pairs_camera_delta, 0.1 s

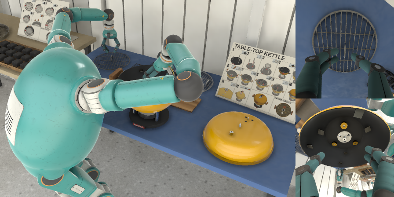R 40 -90 1418, -25 50 83, -85 30 -43, 101, tips 0 -60 145, 12 58 147, -12 58 147. L -235 -308 2048, 1 82 57, 99 6 -10, 30, tips 0 24 145, 12 -23 146, -12 -23 146. Base. Camera 987, -1 -82 -57

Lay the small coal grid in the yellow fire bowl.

R: position x=+0 y=+0 z=+0 grip=+1 thumb thumb_x=+0 thumb_y=+0 thumb_z=+0 index index_x=+0 index_y=+1 index_z=+0 middle middle_x=+0 middle_y=+1 middle_z=+0 | L: position x=+1 y=+5 z=+2 rotation rx=+0.1 ry=+0.1 rz=+0.0 grip=-2 thumb thumb_x=+0 thumb_y=-2 thumb_z=+0 index index_x=+0 index_y=+1 index_z=+0 middle middle_x=+0 middle_y=+1 middle_z=+0 | base forward=+0 left=+0 turn_left=+0.0
